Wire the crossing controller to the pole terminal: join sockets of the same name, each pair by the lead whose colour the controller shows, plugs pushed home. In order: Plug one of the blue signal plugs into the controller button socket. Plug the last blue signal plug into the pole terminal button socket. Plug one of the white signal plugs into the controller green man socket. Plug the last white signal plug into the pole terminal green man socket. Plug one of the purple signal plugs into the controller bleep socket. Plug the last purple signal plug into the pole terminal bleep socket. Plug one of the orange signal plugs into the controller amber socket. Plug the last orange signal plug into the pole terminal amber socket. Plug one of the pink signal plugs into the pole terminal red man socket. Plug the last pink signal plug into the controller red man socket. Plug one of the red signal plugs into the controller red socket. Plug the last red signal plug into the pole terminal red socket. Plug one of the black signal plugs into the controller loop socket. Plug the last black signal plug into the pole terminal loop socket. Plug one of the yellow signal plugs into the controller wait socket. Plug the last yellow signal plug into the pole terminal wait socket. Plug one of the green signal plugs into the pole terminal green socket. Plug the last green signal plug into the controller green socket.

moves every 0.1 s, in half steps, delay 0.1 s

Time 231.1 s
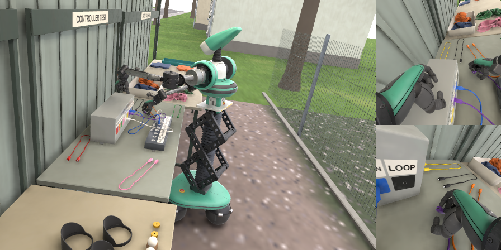C520 R441691798478596484440500580016t517525607i517568607m506544575r490541566l479539560e524637849 L409644756525595516555500416014t517474606i517432608m506457574r490459566l479461560e484596692

R531428525i500501500e491470556
R530434523e490466550
R524448517e491468539
R517466511
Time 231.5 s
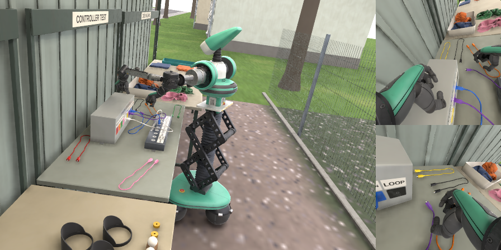C520 R447676803477596483440500580016t517525607i517569608m506544575r490541566l479539560e522631860 L409644756525595516555500416014t517474606i517432608m506457574r490459566l479461560e484596692

R508482507i500499500
hold
hold
hold
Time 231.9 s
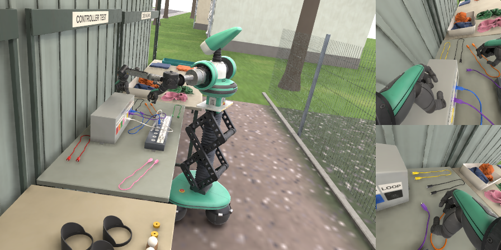C520 R449671804478596484440500580016t517525607i517569608m506544575r490541566l479539560e522628864 L409644756525595516555500416014t517474606i517432608m506457574r490459566l479461560e484596692

R502488504500494500500e496484513
R506472511500488500500e498476530
R512452532500478500500e509472556
R518438552500470500500e524472582
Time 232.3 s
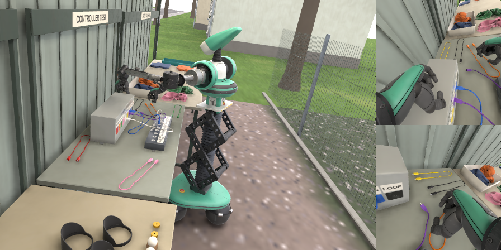C520 R449669805478596483437499577016t517525607i517569608m506544575r490541566l479539560e521626866 L409644756525595516555500416014t517474606i517432608m506457574r490459566l479461560e484596692

R529434577498464501500e543470606
R535442594497464499500e563472618
R541452605499466498500e580474616
R541460610500468500500e593474607
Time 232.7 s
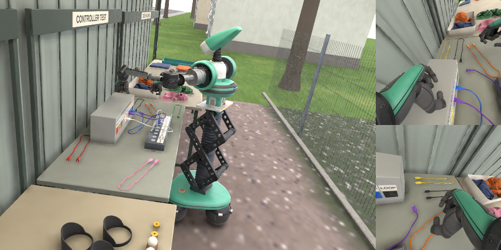C520 R456655822484596477419500558016t517525607i517568608m506544575r490541566l479539560e534618893 L409644756525595516555500416014t517474606i517432608m506457574r490459566l479461560e484596692

R543468610500470500500e606474596
R544472612500472500500e612472582
R543476615499474498500e616470568
R543480615499474498500e616468555
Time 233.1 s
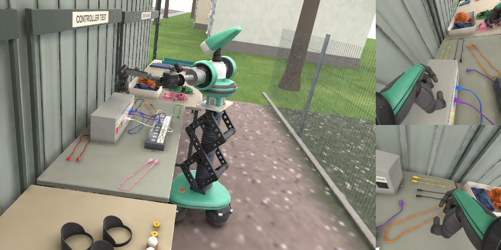C520 R464649842488596474409500542016t517525607i517568608m506544575r490541566l479539560e551614907 L409644756525595516555500416014t517474606i517432608m506457574r490459566l479461560e484596692

R543482615500474500500e616466541
R545486614500474500500
R543488615500476500500
R543490615499476498500
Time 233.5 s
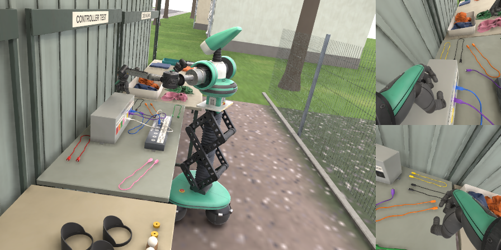C520 R473645865493596472403500524016t517525607i517568608m506544575r490541566l479539560e575607916 L409644756525595516555500416014t517474606i517432608m506457574r490459566l479461560e484595692

R545490614499476498500
R545492614500476500500
R545494614500476500500
R545496614499478498500
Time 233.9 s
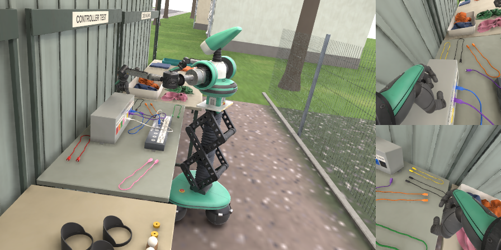C520 R484643892498596471400500505016t517525607i517568608m506544575r490541566l479539560e594602917 L409644756525595516555500416014t517474606i517432608m506457574r490459566l479461560e484596692

R545496614500484500500
R544500612502492499500
R544500612502496499500
R546502611
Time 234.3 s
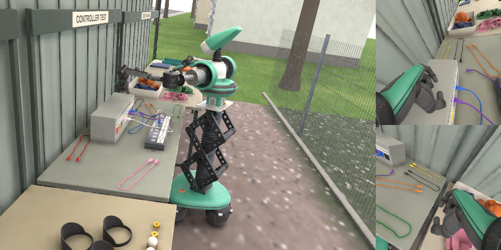C520 R493642916501596470400500496016t517525607i517568608m506544575r490541566l479539560e599600916 L409644756525595516555500416014t517474606i517432608m506457574r490459566l479461560e484596692

R542506604
R536508592
R526508563
R515508537
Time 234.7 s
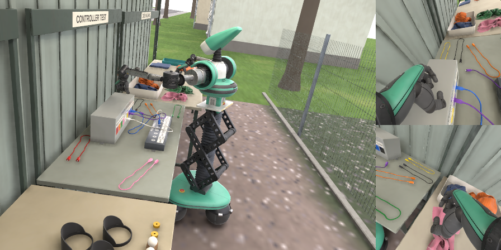C520 R501643935501595470400500495016t517525607i517568608m506544575r490541566l479539560e599600916 L409644756525595516555500416014t517474606i517432608m506457574r490459566l479461560e484596692

R506506517
R503502505
hold
hold
B500500501
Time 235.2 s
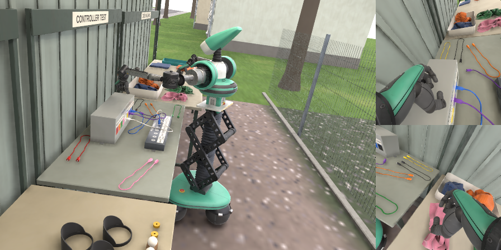C520 R503644940501596471400500495016t517525607i517568608m506544575r490541566l479539560e599601916 L409644756525595516555500416014t517474606i517432608m506457574r490459566l479461560e484596692

B500499508
B499496523
B499493540
B499491553
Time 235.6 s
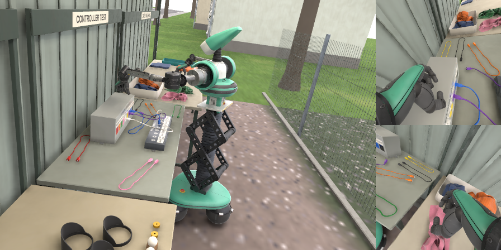C520 R495644937503596471401500489016t517525607i517568608m506544575r490541566l479539560e592601919 L412644748524595518560500420014t517474606i517432608m506457574r490459566l479461560e491596688

B499489563
B498488570
B498487573
B499488570
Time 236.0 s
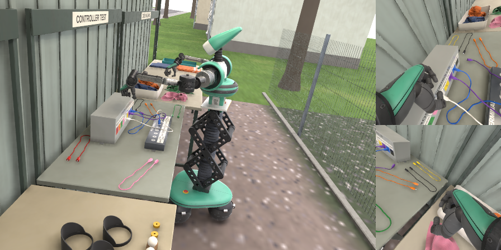C520 R474644927508596472404500473016t517525607i517568608m506544575r490541566l479539560e576601925 L424644726521595521572500431014t517474606i517432608m506457574r490459566l479461560e509596682

B499489563
B499491552
B499494539
B500497523
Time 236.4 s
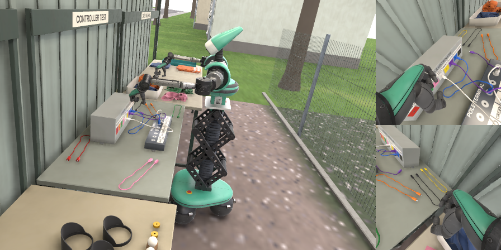C520 R455644913513596474410500456016t517525607i517568608m506544575r490541566l479539560e554601928 L440644707516595525583500444014t517474606i517432608m506457574r490459566l479461560e532596678

hold
hold
hold
hold
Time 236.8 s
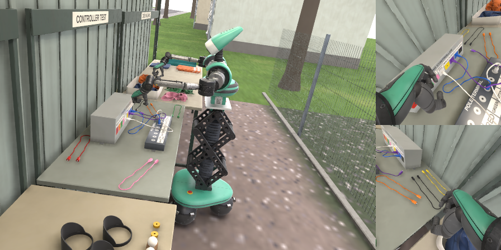C520 R452644910514596474411500454016t517525607i517568608m506544575r490541566l479539560e549601928 L442644704516595525584500446014t517474606i517432608m506457574r490459566l479461560e538596677

hold
hold
Le500512502
hold
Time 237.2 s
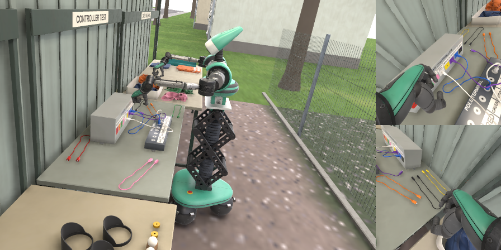C520 R452644910513596474411500454016t517525607i517568608m506544575r490541566l479539560e549601928 L442644704516595525584500446014t517474606i517432608m506457574r490459566l479461560e537596677

Le500520502
hold
Le500520502
hold
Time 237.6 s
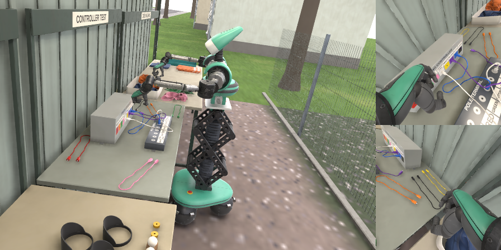C520 R452644910513596474411500454016t517525607i517568608m506544575r490541566l479539560e549601928 L442644704516595525584500446014t517474606i517432608m506457574r490459566l479461560e537600677

L500500500e500520502
Le498522502
Le498528504
Le498524504
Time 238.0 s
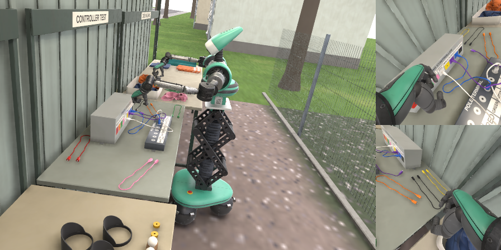C520 R452645910513596474411500454016t517525607i517568608m506544575r490541566l479539560e549601929 L442644704516595526584500446014t517474606i517432608m506457574r490459566l479461560e537603678

Le496528506
L500498498498500500500e496534508
Le495536510
L500500500
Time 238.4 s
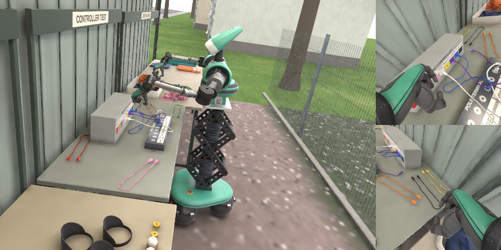C520 R452644910513596474411500454016t517525607i517568608m506544575r490541566l479539560e549601928 L442644704516596525584500446014t517474606i517432608m506457574r490459566l479461560e536611679

hold
hold
L501492512
L497486530
